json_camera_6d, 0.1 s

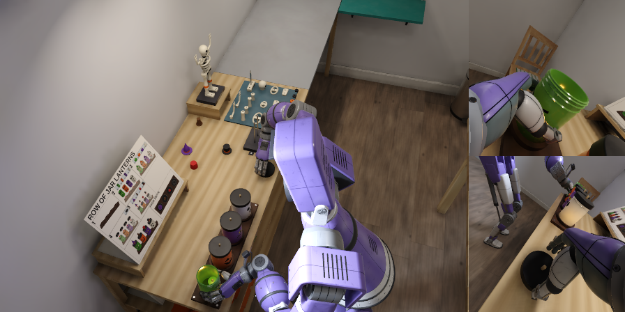R 150 44 1926, 5 64 77, -34 73 -59, 86, tips 15 -2 124, 21 100 125, 4 99 125, -12 101 122. L -100 482 1548, -85 2 53, 34 -74 58, 78, tips 15 0 124, 21 -93 125, 4 -94 125, -13 -94 122. Base. Camera 1552, -6 -64 -77
{"right": {"position": [0.150, 0.044, 1.926], "rotation": [0.937, 0.232, -0.260, -0.344, 0.733, -0.586], "gripper": 0.086, "thumb": [0.015, -0.002, 0.124], "index": [0.021, 0.100, 0.125], "middle": [0.004, 0.099, 0.125], "ring": [-0.012, 0.101, 0.122]}, "left": {"position": [-0.100, 0.482, 1.548], "rotation": [-0.403, -0.674, -0.619, 0.340, -0.738, 0.583], "gripper": 0.078, "thumb": [0.015, 0.000, 0.124], "index": [0.021, -0.093, 0.125], "middle": [0.004, -0.094, 0.125], "ring": [-0.013, -0.094, 0.122]}, "base": [0.000, 0.000, 0.000]}

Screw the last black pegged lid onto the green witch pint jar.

{"right": {"position": [0.150, 0.054, 1.939], "rotation": [0.937, 0.234, -0.259, -0.345, 0.734, -0.585], "gripper": 0.067, "thumb": [0.015, 0.005, 0.124], "index": [0.021, 0.095, 0.125], "middle": [0.004, 0.093, 0.125], "ring": [-0.012, 0.097, 0.122]}, "left": {"position": [-0.100, 0.481, 1.548], "rotation": [-0.403, -0.674, -0.619, 0.340, -0.738, 0.583], "gripper": 0.062, "thumb": [0.015, -0.001, 0.124], "index": [0.021, -0.088, 0.125], "middle": [0.004, -0.089, 0.125], "ring": [-0.013, -0.089, 0.122]}, "base": [0.000, 0.000, 0.000]}
